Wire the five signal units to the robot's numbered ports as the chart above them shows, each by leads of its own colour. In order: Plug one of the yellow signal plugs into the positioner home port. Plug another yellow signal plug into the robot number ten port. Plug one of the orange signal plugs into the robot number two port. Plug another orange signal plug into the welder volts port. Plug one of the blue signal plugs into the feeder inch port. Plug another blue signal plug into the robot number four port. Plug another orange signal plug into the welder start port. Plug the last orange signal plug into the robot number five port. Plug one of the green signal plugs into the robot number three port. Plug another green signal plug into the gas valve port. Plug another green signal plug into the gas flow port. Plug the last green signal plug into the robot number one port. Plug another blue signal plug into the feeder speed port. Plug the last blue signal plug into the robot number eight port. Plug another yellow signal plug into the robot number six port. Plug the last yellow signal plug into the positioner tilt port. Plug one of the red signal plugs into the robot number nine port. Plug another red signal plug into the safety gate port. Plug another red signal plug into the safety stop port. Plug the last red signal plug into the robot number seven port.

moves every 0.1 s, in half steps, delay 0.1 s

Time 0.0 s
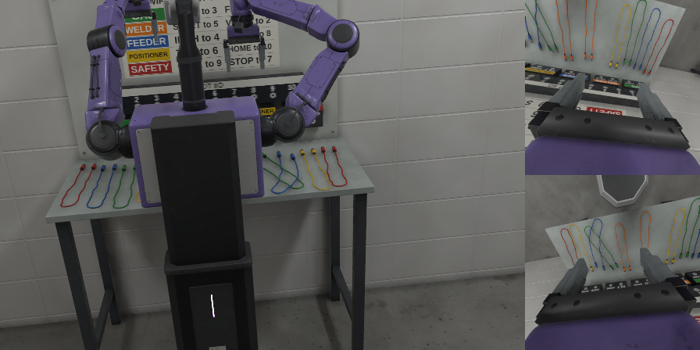C524 R479599684500600500401500489094e551574653 L390582728500600500401500489094e383568655

hold
B500500498
B500500492
B500500484
B500500475
B500500467
R504500499 L504500499 B500500459
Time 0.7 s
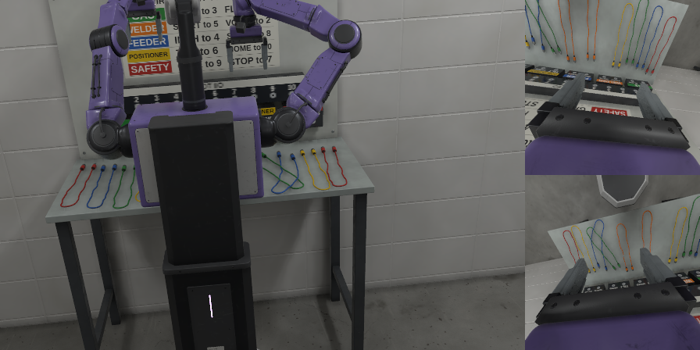C524 R483599683500600500400500494094e554574646 L396582731500600500400500494094e386568659

B500500451
B500500444
L504498499 B500500438
B500500433
B500500427
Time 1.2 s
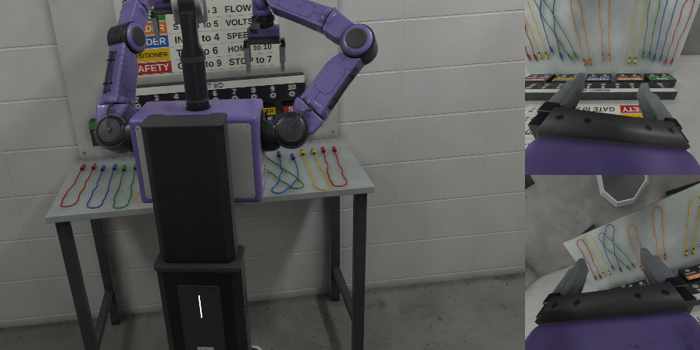C524 R498599675500600500401500513094e561574624 L422582738500600500401500513094e400568671

B500500423
L500500500 B500500419
B500500416
R500500498 L500500500 B500500413
B500500412
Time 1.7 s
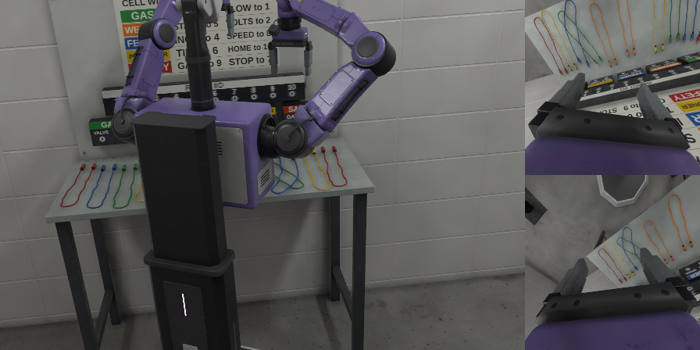C524 R517599658500600500408500540094e563574591 L462582740500600500408500540094e422568682

B500500411
B500500411
B500500412
B500500414
B500500417
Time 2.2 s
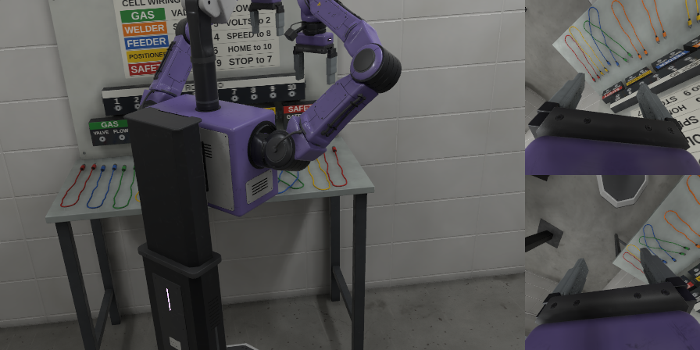C524 R532599633500600500425500567094e555574556 L505582729500600500425500567094e449568686

B500500420
B500500424
B500500429
B500500434
B500500440
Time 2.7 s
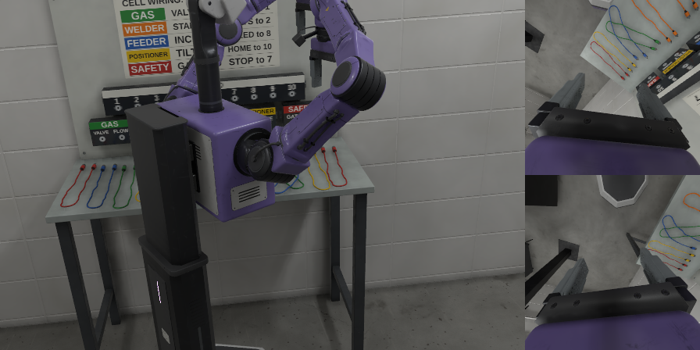C524 R538599610500600500446500584094e540574529 L538582709500600500446500584094e471568683

B500500447
B500500455
L498500502 B500500462
B500500470
B500500478
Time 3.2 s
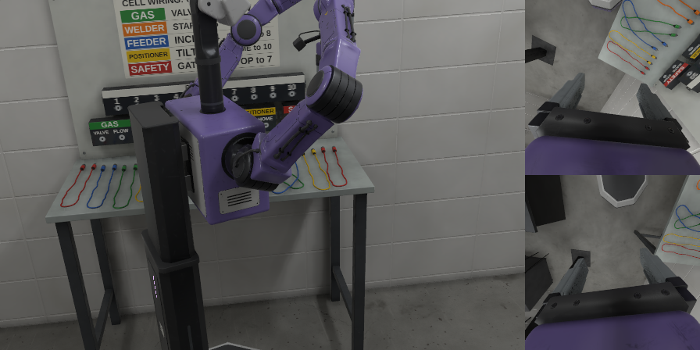C524 R538599594500600500461500592094e527574516 L555582692500600500461500592094e484568678

L498500502 B500500487
R499500504 L497500505
hold
hold
hold
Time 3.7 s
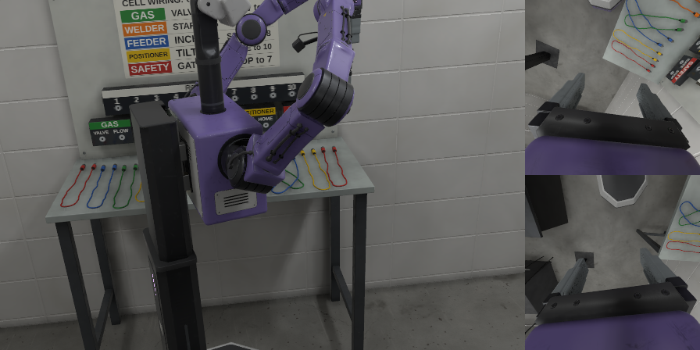C524 R538599592500600500464500593094e526574514 L557582689500600500464500593094e485568678

hold
hold
hold
R502500502500502500500
R507504503502506498500
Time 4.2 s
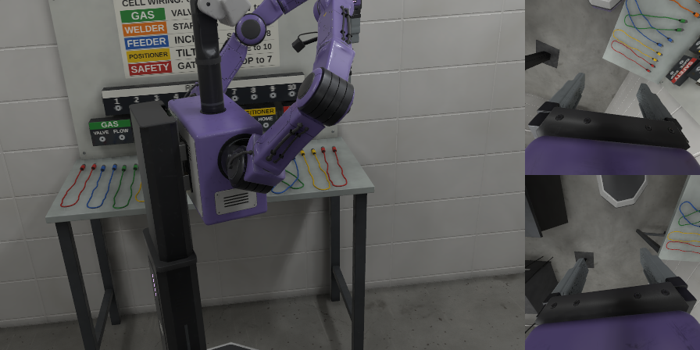C524 R538599592500600500464500593094e526574515 L557582689500600500464500593094e485568678

R515508503501514496500
R523514504505522495500e514512497
R532518506507530493500e520518496
R540524509508538490500e526524495
R549528511510546490500e528528495
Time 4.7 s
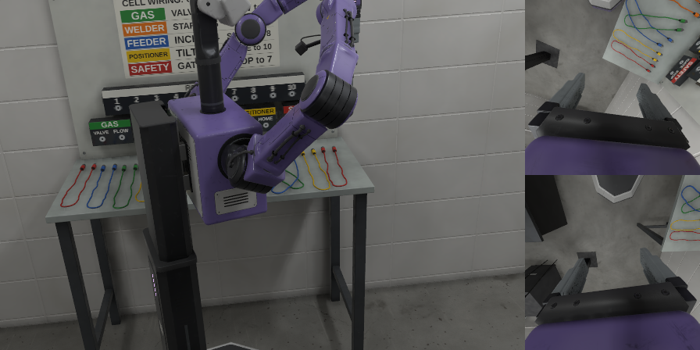C524 R542601593503600502476499597094e527576514 L557582689500600500464500593094e485568678

R557532514514554487500e529534493
R564536517518562489500e531538490
R568538518522568488500e533542490
R573540519528576489500e532546488
R577542518532580488500e532552486
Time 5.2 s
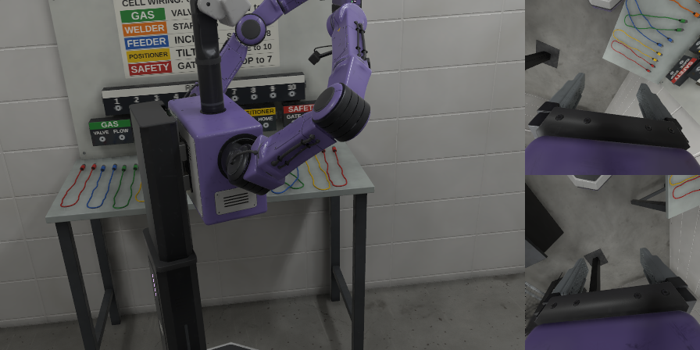C524 R553608596513599509515489598094e533582513 L557582689500600500464500593094e485568678

R579542518537586489500e532556484
R581542518541590492500e529558482
R581540518546592494500e525560481
R580540516550594497500e521560480
R578538514555592498500e518566478
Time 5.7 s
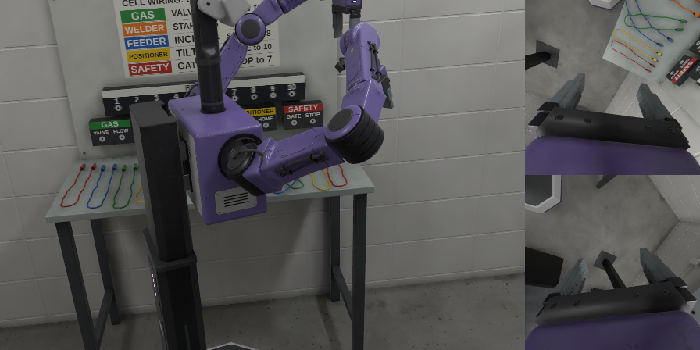C524 R571617600530592523569462562094e540595509 L557582689500600500464500593094e485568678

R577534512557592502500e514562477
R575532509562590503500e510564476
R570530505562588507500e504556475
R565528502564584507500e499556474
R561524499565578508500e495552472
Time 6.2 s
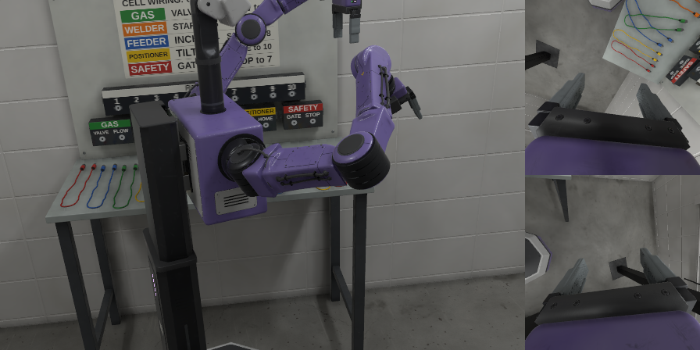C524 R584623602545583534588452500094e542605506 L557582689500600500464500593094e485568678

R554520496563572509500e493550473
R548518493561566509500e491546475
R543516492559560510500e490542477
R537514491555554510500e490538481
R533510492550546509500
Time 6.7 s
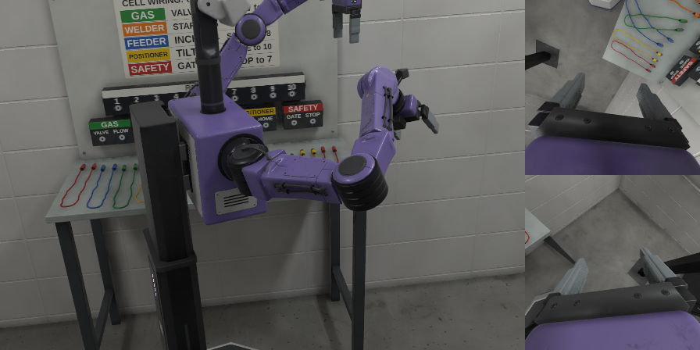C524 R595628601559569542575473439094e541616500 L557582689500600500464500593094e485568678

R527508493544540508500
R523506492538532507500
R517506493532526506500
R513504494525520506500
R508504497519514505500
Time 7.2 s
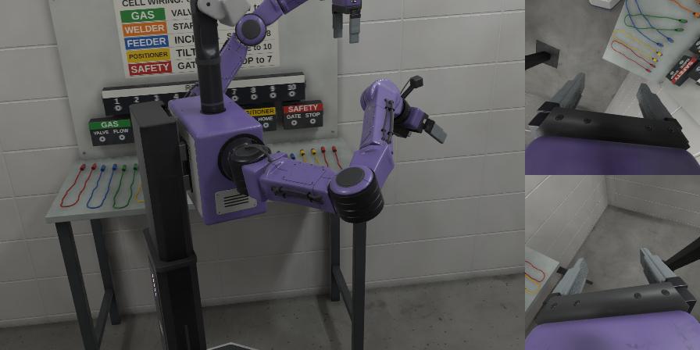C524 R600629599566561545559495420094e539619498 L557582689500600500464500593094e485568678

hold
hold
R502500500502502500500
hold
R500500500
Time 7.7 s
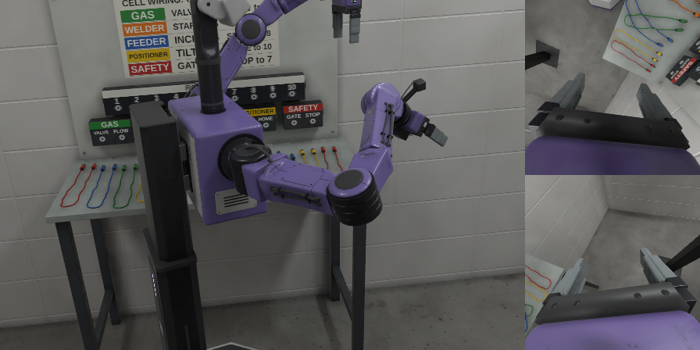C524 R600629599567559546556500417094e538620497 L557582689500600500464500593094e485568678

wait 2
L500502498498500500500
L502506491494502499500
L509516482486506501500
L514524467476508500500
L520534452465512500500
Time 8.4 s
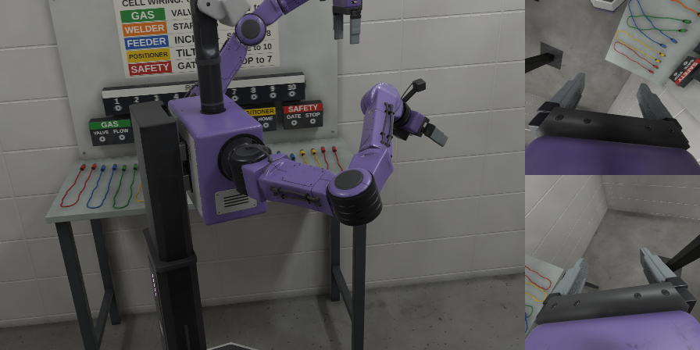C524 R600629599567559546556500417094e538620497 L558584687500600494466505594094e486569679

L523538435453516498500
L526540418442518496500
L525534402432520496500e502518546
L524522388422520494500e503522552
L520504376411520494500e503528558
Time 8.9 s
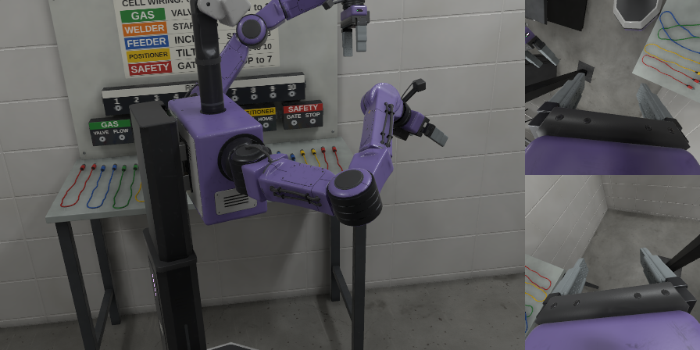C524 R600629599567559546556500417094e538620497 L563590673499593462476536590094e486570683

L517480371403518491500e501530561
L511454372397516491500e498534565
L509434384397508492500e496538568
L518438409408492499500e494540568
L531454437421478511500e492544569
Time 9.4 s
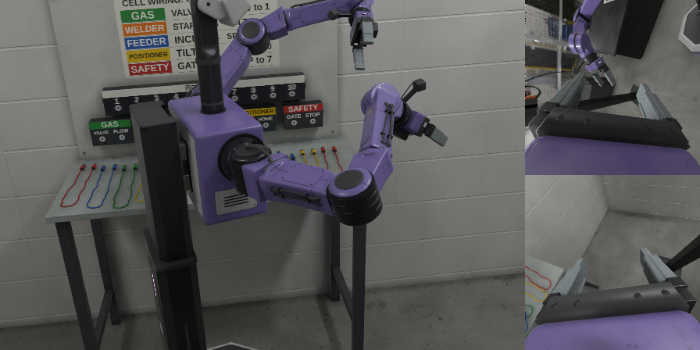C524 R600629599567559546556500417094e538620497 L566584647496546411487588546094e486578697

L544472461427468522500e490550569
L551484480430462529500e489556571
L554490496433456535500e483560572
L556494508436454538500e478564571
L557500520440450539500e474566570
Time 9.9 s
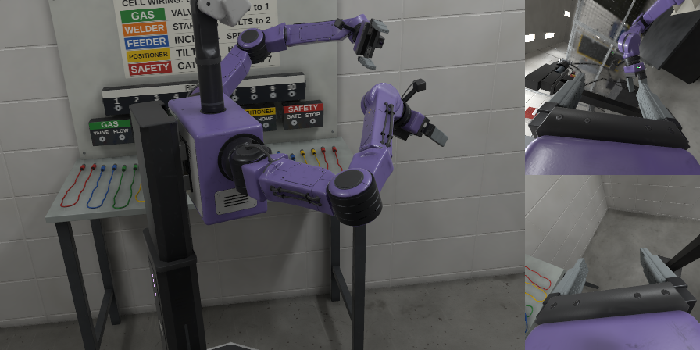C524 R600629599567559546556500417094e538620497 L576580642516502401464593496094e484588710

L556508530444448541500e470570569
L552518541449444542500e463570566
L546528553453444543500e459572562
L538538562459442544500e456568557
L529546570464442545500e449570554
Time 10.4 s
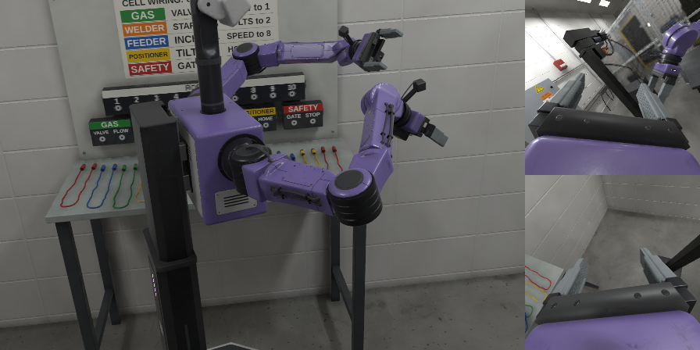C524 R600629599567559546556500417094e538620497 L586583650553479418451571450094e478602723

L518556578469442544500e446566549
L505564582474442545500e443562543
L492572587480442544500
L477576588484442546500
L464580590486442545500
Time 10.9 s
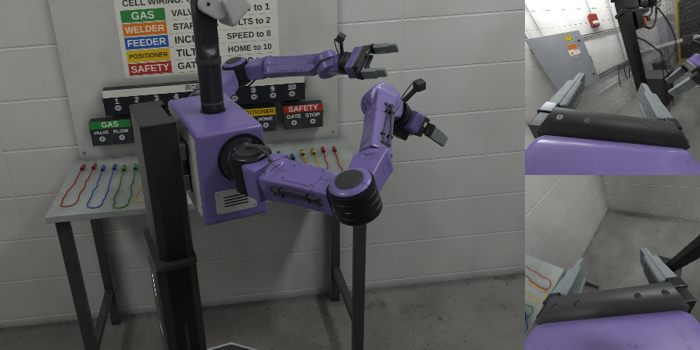C524 R600629599567559546556500417094e538620497 L587596665585488449459545421094e466614732

L453574598484442546500e427544526
L445564612478442545500e428536519
L439554621471440544500e432532515
L431550622469440544500e429526513
L422550616469442542500e432520508
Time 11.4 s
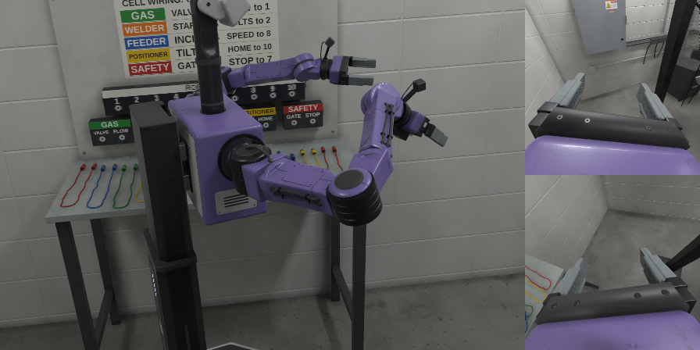C524 R600629599567559546556500417094e538620497 L576608687598512486484523404094e452622736

L414552605471444540500e436512504
L407552592474446537500e436510504
L405550580476450535500e441506501
L405548568479454532500e447504498
L409544557481458530500e453500497
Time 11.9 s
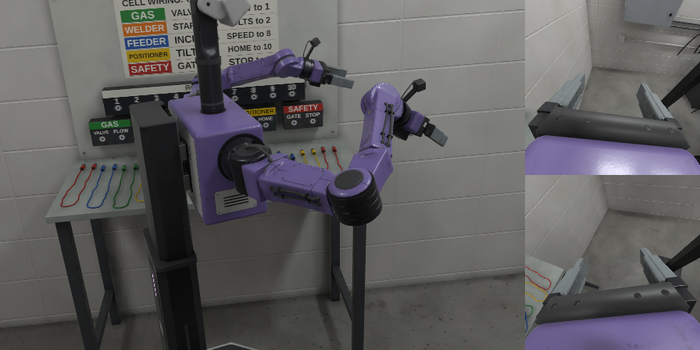C524 R600629599567559546556500417094e538620497 L560617704593534514512506401094e441624736

R500500500 L413540548485460527500e459500497
L420536539486464525500
L428532531488468523500
L437526524489474518500
L448520518492478514500
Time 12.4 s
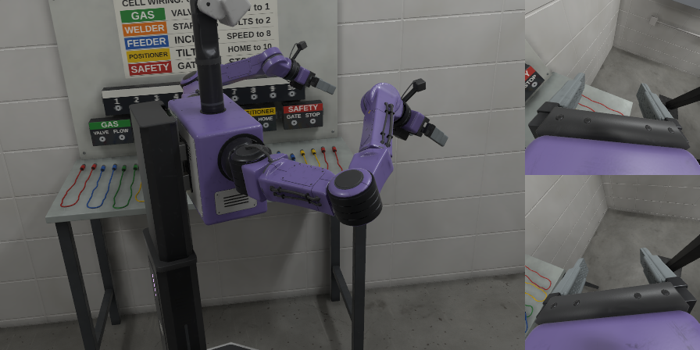C524 R600629599567559546556500417094e538620497 L542625713579552532538500407094e430623735

L460516513494484511500
L473512509496488509500
hold
hold
L498502500
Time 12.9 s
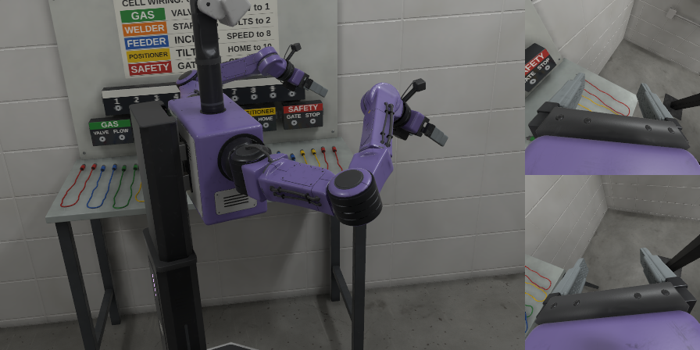C524 R600629599567559546556500417094e538620497 L537627715573557537545500411094e428623735

hold
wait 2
B501500500
B507500500
B519500500
B534500500
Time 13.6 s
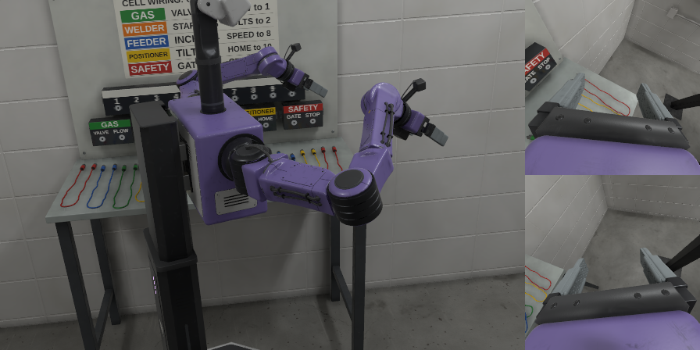C524 R601629599567559546556500417094e541620498 L538627715573557537545500411094e431623736

L509504504 B547500501
B557500501
B563500502
B565500502
B563500502
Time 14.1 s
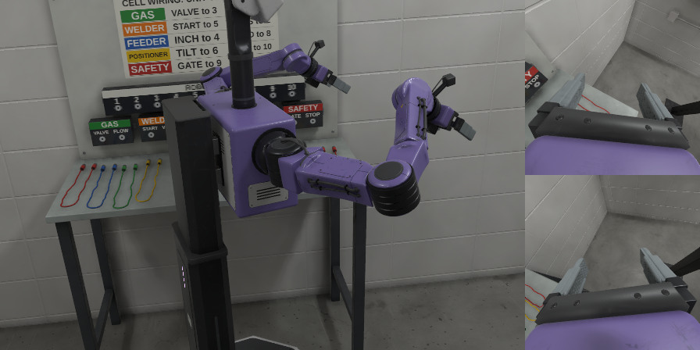C524 R627629610567559546556500417094e568620509 L563628725573557537545500411094e457623746

B558500501
B549500501
B537500501
B523500501
B510500501
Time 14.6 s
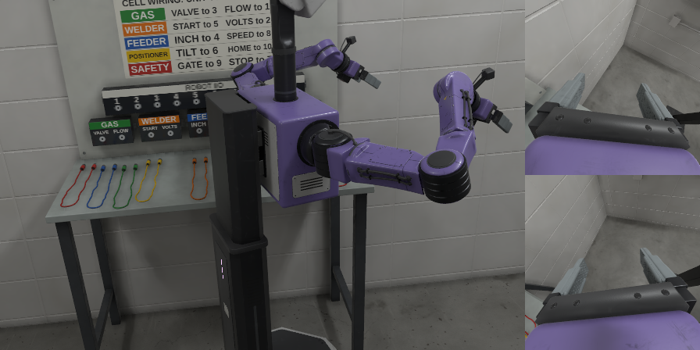C524 R650630619566559546557500418094e587620517 L585628735572558537546500411094e475623753

B501500506
B499500514
B499500525
R503502504 B500500535
R503502506 L501502504 B500500545
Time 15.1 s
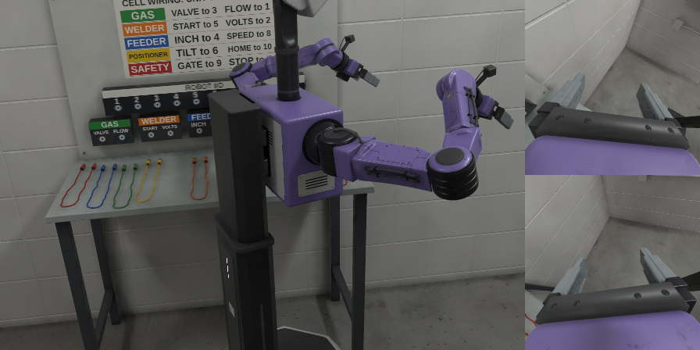C524 R651629627564559549561500421094e596620523 L581627739571557541550500413094e469623753

B500500553
B500500561
B500500567
R498500502 L498500500 B500500573
B500500578
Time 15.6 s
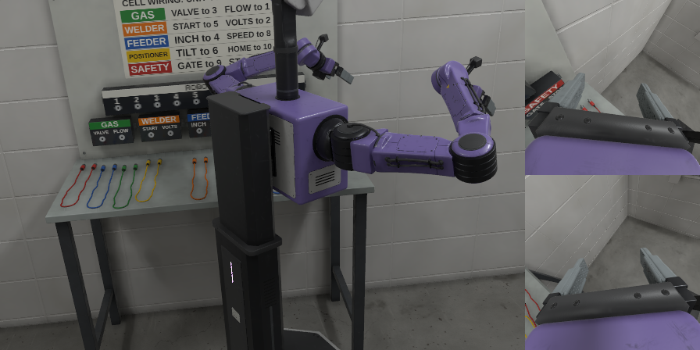C524 R646629658553559561576500435094e615620547 L554627754561557555567500426094e441623743

B500500582
B500500585
L498500500 B500500587
B500500587
B500500586
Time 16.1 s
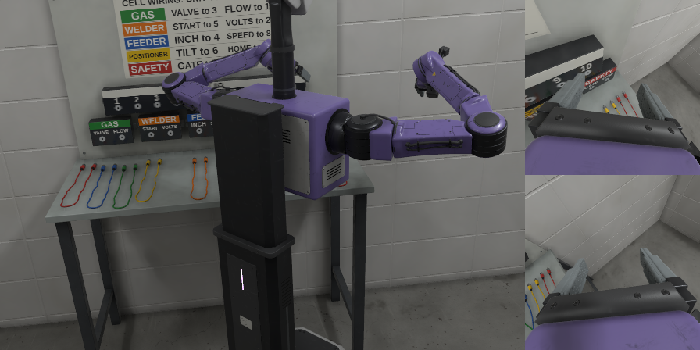C524 R630629696535559573590500457094e629620577 L517627763544557569584500446094e413623725

B500500584
B500500582
B500500577
B500500572
B500500566
